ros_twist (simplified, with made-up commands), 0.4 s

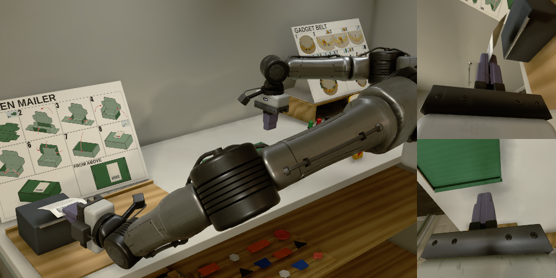R 607 -30 137, 0 0 -100, 100 -1 0, 0. L 497 664 135, 98 19 0, 0 0 -100, 0. Base. Camera -373 1031 673, 71 -59 -38, -63 -77 2

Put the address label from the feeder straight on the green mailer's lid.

right_twist: {linear: {x: 0.000, y: 0.000, z: 0.000}, angular: {x: 0.00, y: 0.00, z: 0.00}}
right_gripper: {position: 0.000}
left_twist: {linear: {x: 0.007, y: -0.197, z: 0.018}, angular: {x: -0.01, y: 0.12, z: -0.02}}
left_gripper: {position: 0.000}
cmd_vel: {linear: {x: 0.000, y: 0.000}, angular: {z: 0.000}}
